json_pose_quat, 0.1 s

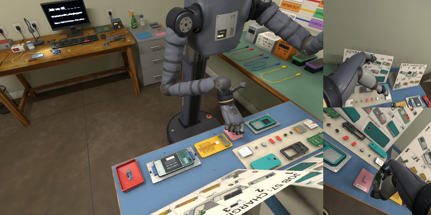R 453 -155 48, 1 1 -100, 100 -3 1, 19, tips 17 23 106, 17 71 108, 7 44 66, -10 42 59, -21 41 53. L 608 81 398, 5 -83 -55, -99 -10 5, 96, tips 15 12 123, 21 -106 124, 4 -106 125, -13 -107 122, -28 -104 102. Base. Camera 793 -621 680, -68 26 -69, 41 91 -5
{"right": {"position": [0.453, -0.155, 0.048], "rotation": [0.000, -0.718, -0.696, -0.004], "gripper": 0.019, "thumb": [0.017, 0.023, 0.106], "index": [0.017, 0.071, 0.108], "middle": [0.007, 0.044, 0.066], "ring": [-0.010, 0.042, 0.059], "little": [-0.021, 0.041, 0.053]}, "left": {"position": [0.608, 0.081, 0.398], "rotation": [0.334, 0.661, -0.583, 0.334], "gripper": 0.096, "thumb": [0.015, 0.012, 0.123], "index": [0.021, -0.106, 0.124], "middle": [0.004, -0.106, 0.125], "ring": [-0.013, -0.107, 0.122], "little": [-0.028, -0.104, 0.102]}, "base": [0.000, 0.000, 0.000]}

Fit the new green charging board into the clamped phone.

{"right": {"position": [0.456, -0.204, 0.050], "rotation": [0.005, -0.719, -0.695, -0.012], "gripper": 0.004, "thumb": [0.017, 0.027, 0.105], "index": [0.017, 0.066, 0.106], "ring": [-0.010, 0.041, 0.060], "little": [-0.021, 0.041, 0.054]}, "left": {"position": [0.607, 0.080, 0.398]}}
